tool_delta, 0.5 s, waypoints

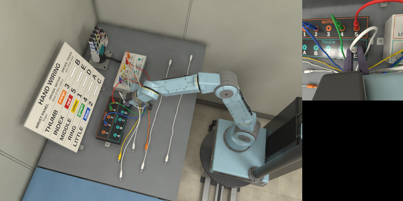R -109 1223 575, -65 76 2, 3 0 100, 10. Base. Camera 1296, 1 90 43, 100 -1 0

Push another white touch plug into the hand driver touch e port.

R494501508500500500490
